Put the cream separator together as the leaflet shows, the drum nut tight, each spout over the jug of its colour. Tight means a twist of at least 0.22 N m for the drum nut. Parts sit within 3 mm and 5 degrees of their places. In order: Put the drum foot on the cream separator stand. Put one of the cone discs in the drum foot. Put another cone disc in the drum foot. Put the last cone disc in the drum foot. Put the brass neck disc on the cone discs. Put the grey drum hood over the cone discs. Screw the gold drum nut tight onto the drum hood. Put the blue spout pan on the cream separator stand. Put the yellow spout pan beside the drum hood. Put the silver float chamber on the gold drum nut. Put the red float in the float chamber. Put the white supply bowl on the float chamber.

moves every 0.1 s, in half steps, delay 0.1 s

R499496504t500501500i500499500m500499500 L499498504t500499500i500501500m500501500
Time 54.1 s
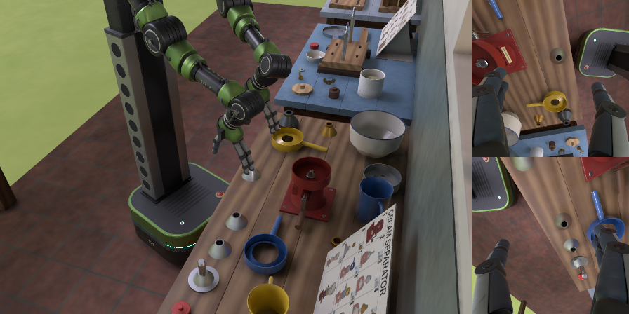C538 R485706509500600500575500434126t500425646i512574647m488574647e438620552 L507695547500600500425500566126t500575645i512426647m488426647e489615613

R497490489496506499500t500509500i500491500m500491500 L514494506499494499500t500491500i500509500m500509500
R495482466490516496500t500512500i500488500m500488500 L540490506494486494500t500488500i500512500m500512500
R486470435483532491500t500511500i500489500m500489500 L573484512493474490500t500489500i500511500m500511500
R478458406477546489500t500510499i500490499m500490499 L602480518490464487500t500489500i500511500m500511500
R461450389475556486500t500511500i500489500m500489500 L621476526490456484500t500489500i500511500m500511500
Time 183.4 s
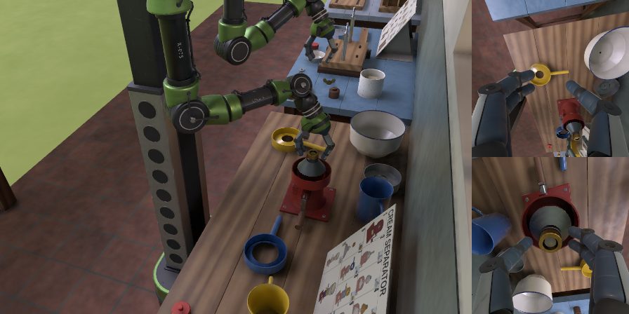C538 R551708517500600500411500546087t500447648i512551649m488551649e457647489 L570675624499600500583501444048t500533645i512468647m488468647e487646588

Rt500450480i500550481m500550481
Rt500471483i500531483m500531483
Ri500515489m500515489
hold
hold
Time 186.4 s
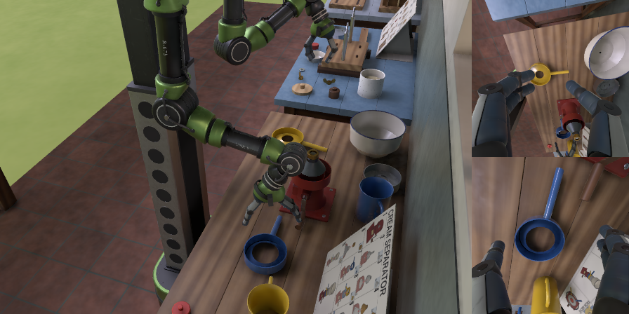C538 R515733466510600499599490491126t500419642i512579643m488580643e451647493 L570675624500600500583501444048t500533645i512468647m488468647e487646588

R481524464500596500500
R482522466501596502500
R483520468501596502500
R485516469503596503500
R486514471506594504500
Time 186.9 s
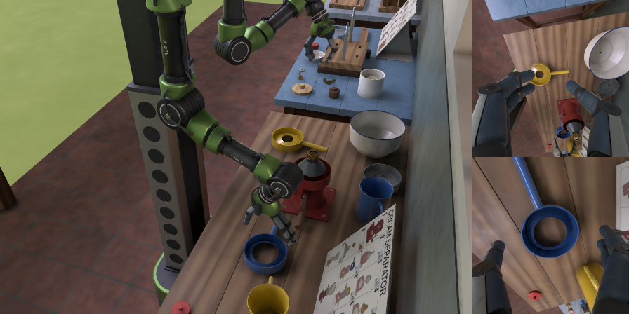C538 R512738459506600494572492431126t500419642i512579643m488580643e454647493 L570675624500600500583501444048t500533645i512468647m488468647e487646588

R490512476509592505500
R490510480509586505500
R494506485508572503500
R494502491508556503500
R497500497507538501500
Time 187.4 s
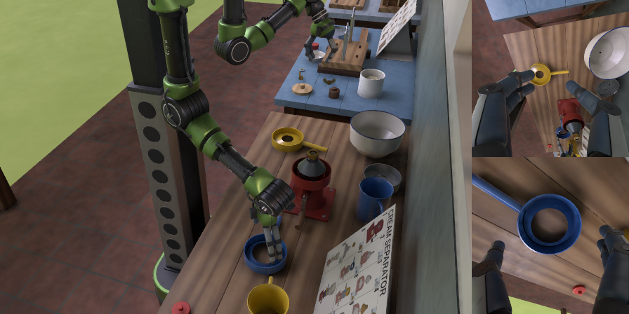C538 R510740455500600498525498403126t500419642i512579643m488580643e457647492 L570675623500600500583501444048t500533645i512468647m488468647e487646588

R497500499504526500500
hold
hold
hold
hold
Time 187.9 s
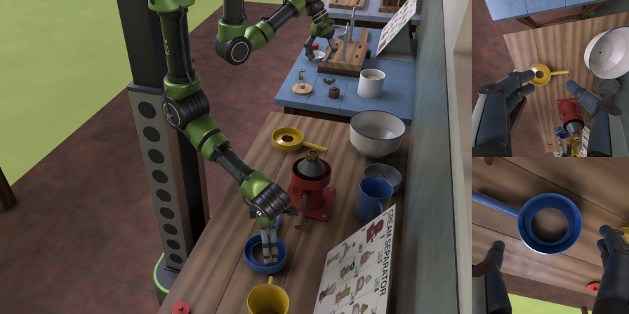C538 R510740455500600500514500401126t500419642i512579643m488580643e457647492 L570675624500600500583501444048t500533645i512468647m488468647e487646588

R500514500
R501532502
R501550502
R501560502t500505502i500498501m500496502
R500556500t500505503i500497502m500496503
R500548500m500496503
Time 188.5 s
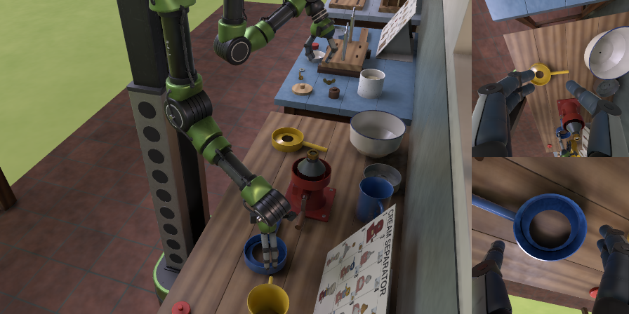C538 R511748455500600500514500401126t500421643i512579643m488578644e461647488 L570675624500600500583501444048t500533645i512468647m488468647e487646588

R498530501t500503502i500497502m500495502
Rt500505501i500496502m500493501
Rt500501501i500496502m500493501
Ri500496501m500499500
Rt500499500i500494501m500500501
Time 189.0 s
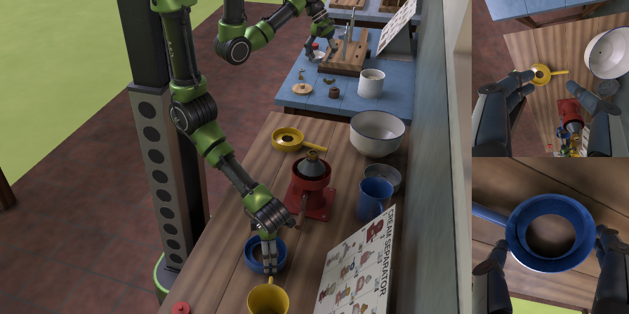C538 R511753455500600500514500401126t500423645i512574646m488572646e462647487 L570675624500600500583501444048t500533645i512468647m488468647e487646588

hold
R498500501500498500500t500509503i500496502m500492502
Rt500522507i500488504m500483504
Rt500534508i500477506m500475505
Rt500536507i500474506m500473505
Rm500472505
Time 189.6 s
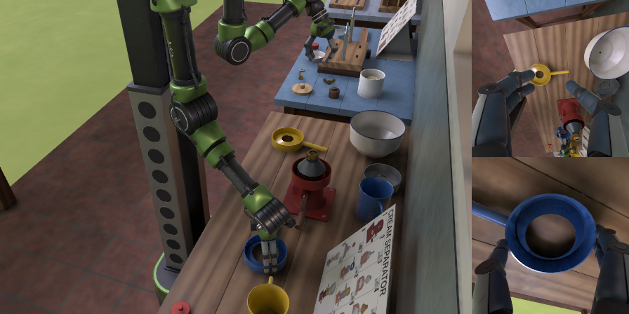C538 R511753456500600501515501401126t500427646i512571647m488571647e463647486 L570675624500600500583501444048t500533645i512468647m488468647e487646588

Ri500473505
R499496498
R499478498497502499500
R499452498497506499500
R499420498500520500500
R501392497500536500500
R511374500500546500500
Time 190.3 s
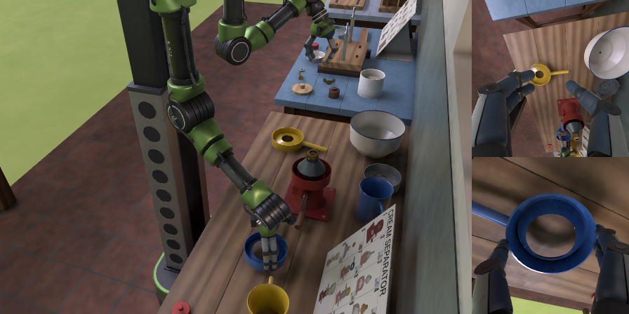C538 R511745455500600500509500400126t500427646i512571647m488571647e457647491 L570675623500600500583501444048t500533645i512468647m488468647e487646588

R522364506499548498500
R540368523500542500500
R552376543502532499500
R561388566502522499500
R568398582502516499500
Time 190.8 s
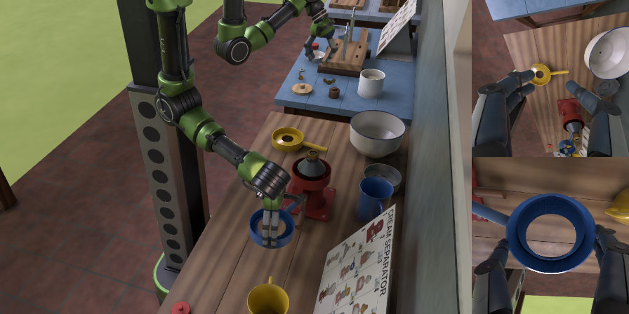C538 R518719459500600499480499402126t500427646i512571647m488571647e450646498 L570675624500600500583501444048t500533645i512468647m488468647e487646588

R569408595502512499500
R569416601502510499500
R568424608501508497500
R568430613501508497500
R568438619501508497500
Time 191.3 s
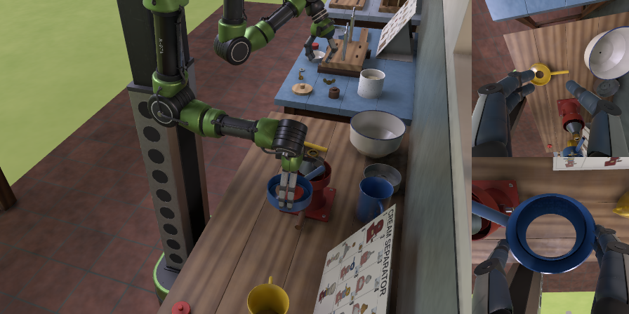C538 R531702478500600499472499404126t500427646i512571647m488571647e447646494 L570675624500600500583501444048t500533645i512468647m488468647e487646588

R569444621502508499500t500533506m500471505
R567454626502508499500
R565464629502508499500
R563480632501510497500
R558500626503512497500
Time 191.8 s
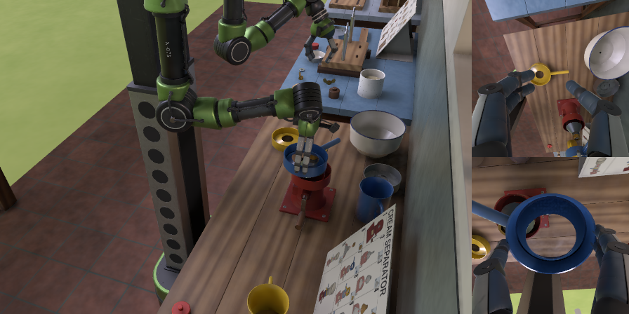C538 R545692502499600498467498406126t500427646i512571647m488571647e455647490 L570675624499600500583501444048t500533645i512468647m488468647e487646588

R541532596
R524560559501506497500
R511582526501504497500
R503588507
R500580500
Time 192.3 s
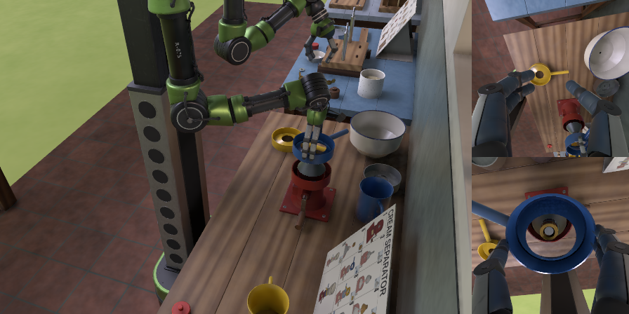C538 R552701518500600499462499408126t500427646i512571647m488571647e459647490 L570675624500600500583501444048t500533645i512468647m488468647e487646588

R497564499
R497544499
R497528499
hold
R497506499
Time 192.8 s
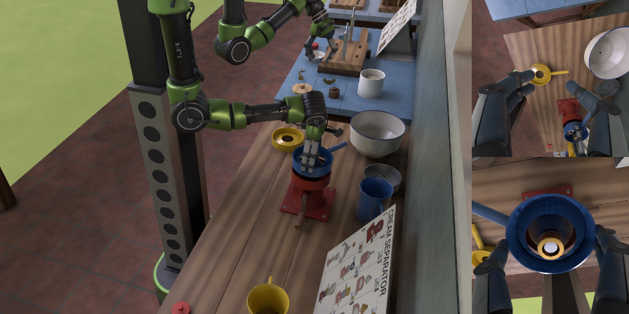C538 R552712518500600499462499408126t500427646i512571647m488571647e460647490 L570675624499600500583501444048t500533645i512468647m488468647e487646588

hold
hold
Rt500532506i500474505m500470505
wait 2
R498502501501498497500
R498506501
R497512499503498497500
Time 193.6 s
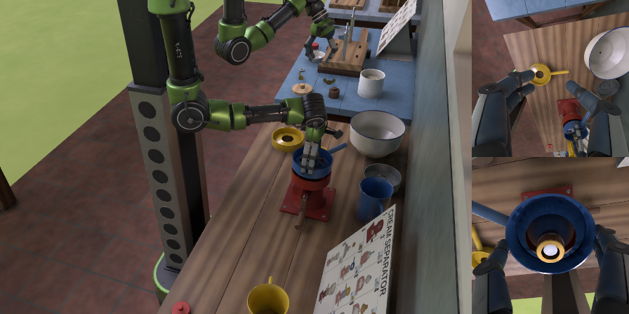C538 R552713518501600499462499408126t500427646i512571647m488571647e459647490 L570675624499600500583501444048t500533645i512468647m488468647e487646588

R497514499
R496514500501500497500
R498512501501500497500
R498510501
R498508501
